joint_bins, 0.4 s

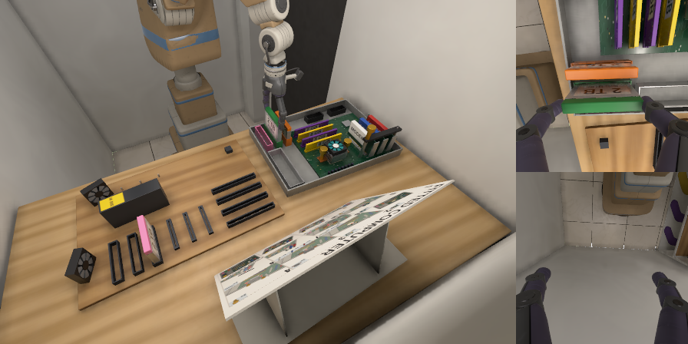R joints 152 4 -145 69 -85 71 35, 404 -243 380, 0 0 -100, 0 100 0, 126, tips 0 -74 146, 0 74 147. L joints 8 134 -139 119 30 21 -29, -149 560 107, 1 -1 -100, 7 100 -1, 93, tips 0 55 146, 0 -54 147. Torso joints 481. Base. Camera 177 1128 602, -27 -59 -76, -89 45 -3

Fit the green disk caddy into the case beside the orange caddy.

128 127 128 128 128 128 128 255 128 128 128 128 128 128 138 116 127 124 126 117 129 157 128 128 128 128 128 128 128 128 128 128
